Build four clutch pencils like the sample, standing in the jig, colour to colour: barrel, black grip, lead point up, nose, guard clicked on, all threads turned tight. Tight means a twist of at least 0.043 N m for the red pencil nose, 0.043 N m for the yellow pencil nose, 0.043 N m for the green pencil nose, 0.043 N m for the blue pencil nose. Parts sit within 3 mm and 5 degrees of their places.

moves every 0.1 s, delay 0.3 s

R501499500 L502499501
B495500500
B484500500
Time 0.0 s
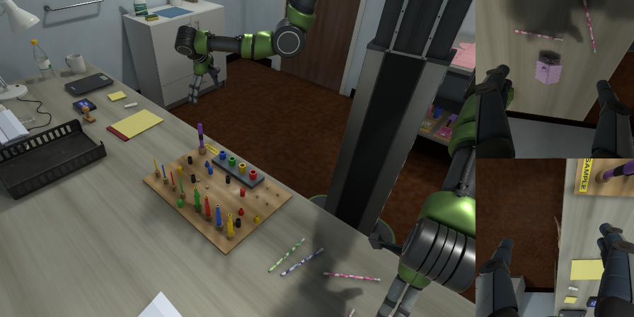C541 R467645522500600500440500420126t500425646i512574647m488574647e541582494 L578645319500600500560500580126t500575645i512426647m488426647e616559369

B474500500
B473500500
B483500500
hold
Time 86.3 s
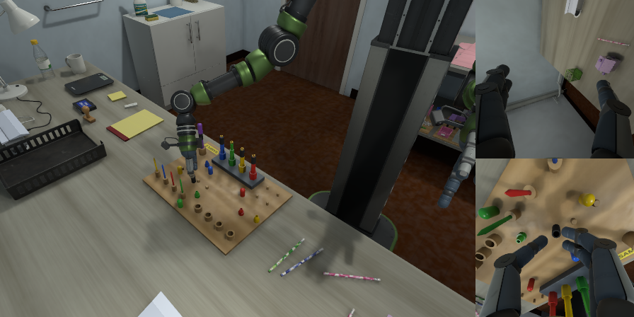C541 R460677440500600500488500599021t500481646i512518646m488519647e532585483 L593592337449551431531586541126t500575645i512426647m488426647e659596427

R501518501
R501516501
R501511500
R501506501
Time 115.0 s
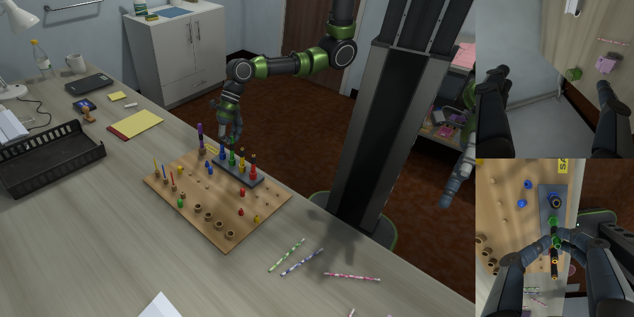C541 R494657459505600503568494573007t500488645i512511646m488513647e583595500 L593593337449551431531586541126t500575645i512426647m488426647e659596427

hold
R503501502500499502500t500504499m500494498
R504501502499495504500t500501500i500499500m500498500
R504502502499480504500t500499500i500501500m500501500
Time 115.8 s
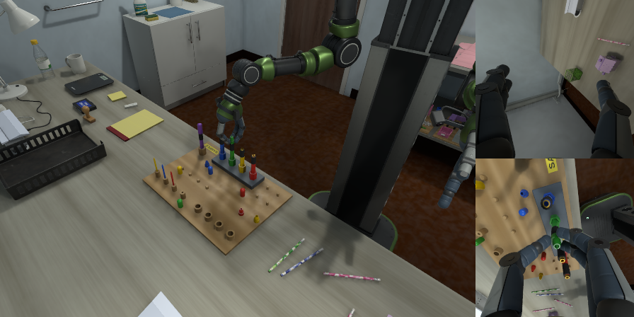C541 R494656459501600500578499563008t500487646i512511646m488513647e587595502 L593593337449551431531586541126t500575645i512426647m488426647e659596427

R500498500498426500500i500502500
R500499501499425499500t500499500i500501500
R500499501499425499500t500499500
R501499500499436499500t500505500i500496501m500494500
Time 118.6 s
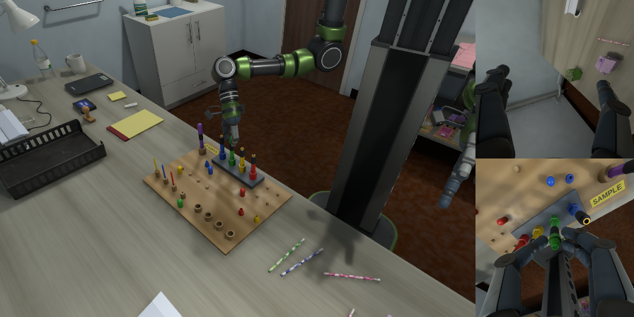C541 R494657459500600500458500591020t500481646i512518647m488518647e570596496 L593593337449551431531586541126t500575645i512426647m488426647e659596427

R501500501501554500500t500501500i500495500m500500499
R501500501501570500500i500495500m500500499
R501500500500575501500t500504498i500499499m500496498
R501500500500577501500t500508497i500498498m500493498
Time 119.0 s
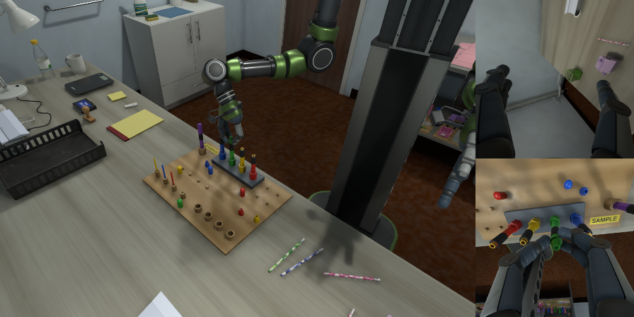C541 R494657459500600500434500576010t500486646i512513647m488513647e565595495 L592593337449551431531586541126t500575645i512426647m488426647e659596427

R501500500500575502500t500509497i500497498
R500499500500569502500i500496498
R500499500500563503500t500506498
R499499500499546503500t500502499i500498499m500497499
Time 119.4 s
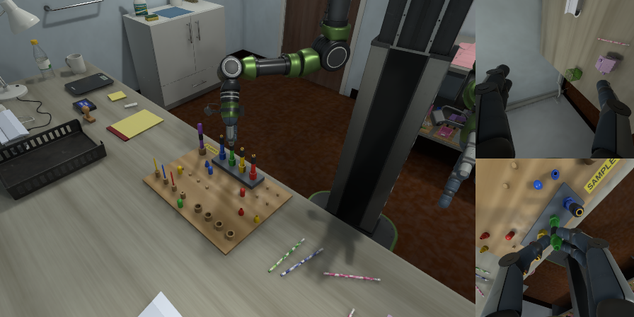C541 R494658459502600501513499599008t500487645i512511646m488512646e578596498 L593592337449551431531586541126t500575645i512426647m488426647e659596427

R499499500499524502500t500499500i500501500m500500499
R500499500500494501500t500498500i500502500m500502500
R501499501500468500500t500497500i500503500m500503500
R501499501500449500500t500496500i500504500m500504500
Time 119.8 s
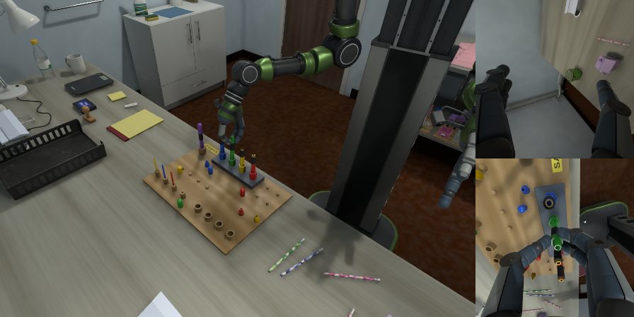C541 R494658459501600500577499564007t500488645i512512646m488512646e587595502 L593593337449551431531586541126t500575645i512426647m488426647e659596427

R501499501499437499500i500504500m500504500
R500499500499430500500t500497500
R500499500499426500500i500502500
R500499500499425499500
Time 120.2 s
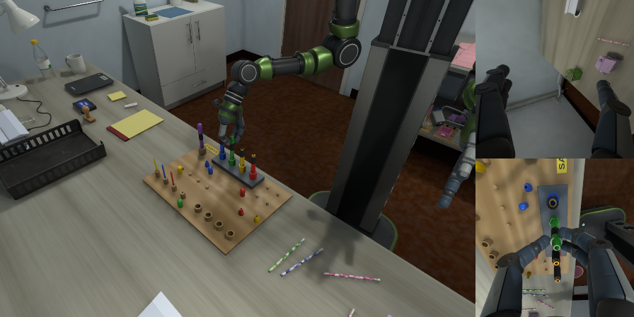C541 R494658459501600501561499579013t500484645i512514646m488515646e586595501 L593593337449551431531586541126t500575645i512426647m488426647e659596427

R500498500499425499500
R501498501499432498500t500505500i500496500m500495500
R501498501499453498500
R501499501500483499500t500505500i500496500
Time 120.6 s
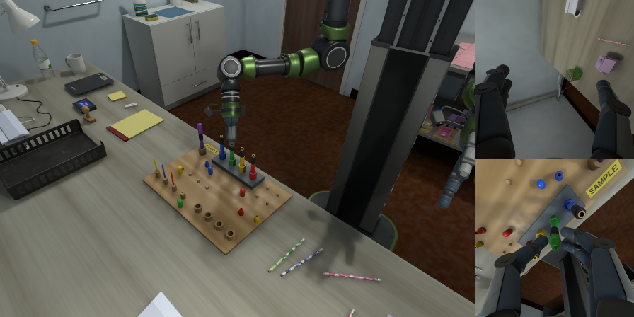C541 R494658459500600501482499598019t500481646i512517646m488518646e574596497 L593593337449551431531586541126t500575645i512426647m488426647e659596427

R501499500501521500500t500505500i500495500m500495500
R501500500501551500500t500501500m500499500
R501500501501569500500i500495500
R501500501500575501500t500503499i500499500m500498499
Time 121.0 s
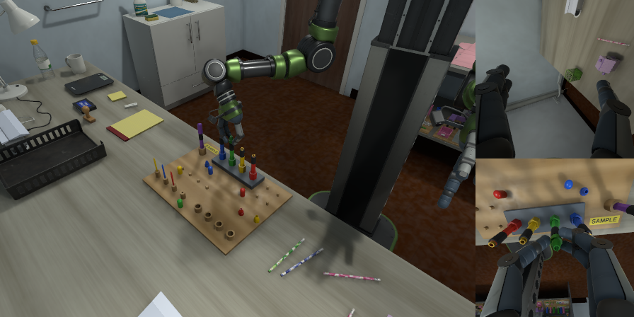C541 R494657459500600500429501570011t500485646i512514646m488514647e564595494 L592593337449551431531586541126t500575645i512426647m488426647e659596427

R501500500500576501500t500507497i500498499m500495498
R501500500500575502500t500510496i500497498m500493498
R500500500500570502500t500508497m500494498
R500499500500564502500i500496498
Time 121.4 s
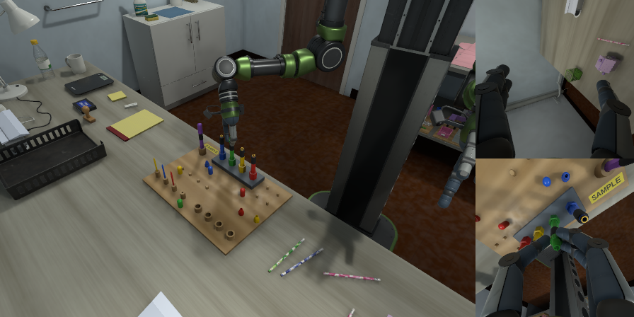C541 R494657459501600501488499599009t500486646i512511647m488514647e575596497 L593592337449551431531586541126t500575645i512426647m488426647e659596427

R499499500499548503500i500495498m500494498
R499499500499528503500
hold
hold
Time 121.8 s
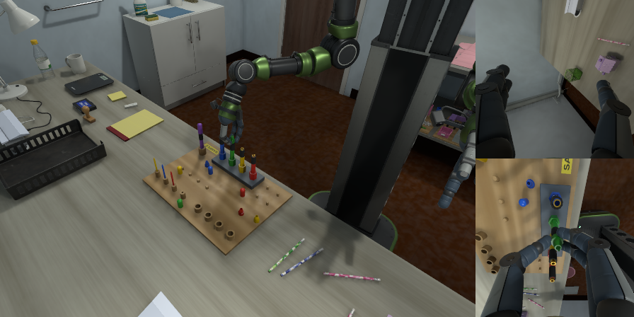C541 R494658459502600501566498575007t500488645i512511646m488513647e586595501 L593593337449551431531586541126t500575645i512426647m488426647e659596427

hold
R501499500500500500500t500506498
Rt500503499i500498499m500497499
R502498500500495499500t500499500i500501500m500501500
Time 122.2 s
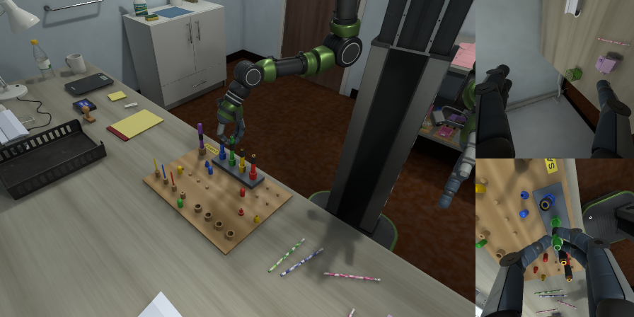C541 R494658459500600500582500557007t500488645i512511646m488513647e587595502 L593593337449551431531586541126t500575645i512426647m488426647e659596427

R502498500500479499500t500498500i500502500m500502500
R501499500500461499500t500497500i500503500m500503500
R501499500500445500500t500497500i500504500m500504500
R500499500499434500500t500497500i500504500m500504500
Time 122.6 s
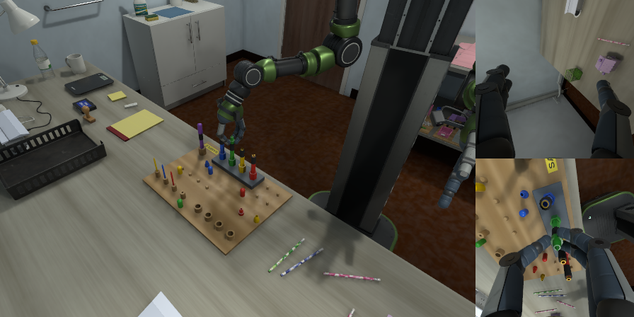C541 R494657459500600500580500559009t500487646i512512646m488514647e587595502 L593593337449551431531586541126t500575645i512426647m488426647e659596427

R500499500499428500500t500497500m500502500
R500499500499425499500i500502500
R500499501499425499500t500498500
R500498501499425499500
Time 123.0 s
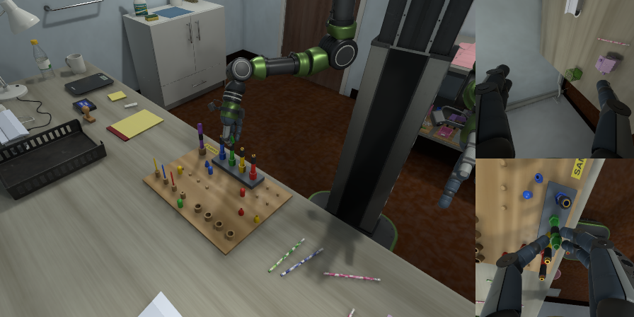C541 R495657459501600501529499596016t500483645i512516646m488518647e583595500 L593593337449551431531586541126t500575645i512426647m488426647e659596427

R501498501499438498500t500505500i500496500m500495500
R501498501500460498500t500505500
R501499501500495499500t500505500i500496500m500495500
R501500501501531500500t500505500i500495500m500494500
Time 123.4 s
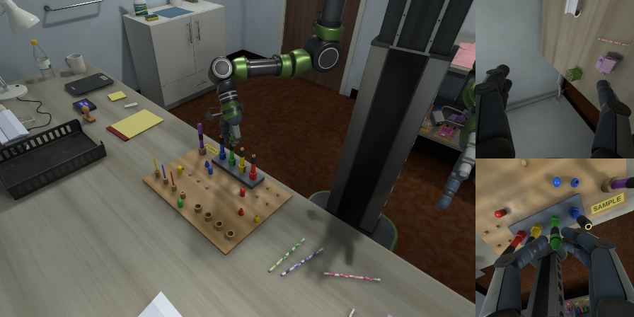C541 R494657459499600500445499584019t500481646i512517646m488518647e570596496 L593593337449551431531586541126t500575645i512426647m488426647e659596427

R501500501501558500500t500501500m500499500
R502500500501572500500i500495500
R501500500500576501500t500504498i500499499m500496498
R501500500500577502500t500508497i500498499m500493498
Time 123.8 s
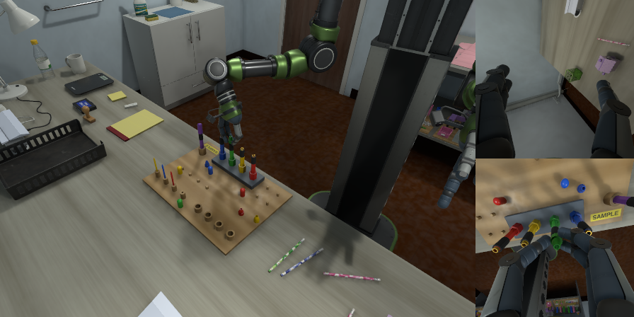C541 R494657459501600501444500583009t500486646i512512647m488513647e566595495 L592593337449551431531586541126t500575645i512426647m488426647e659596427

R500500500500574502500t500509496i500497498m500493497
R500500500500568502500t500508497m500494498
R500499500500560502500t500506498m500495498
R499499500500541503500t500502500i500499500m500498500
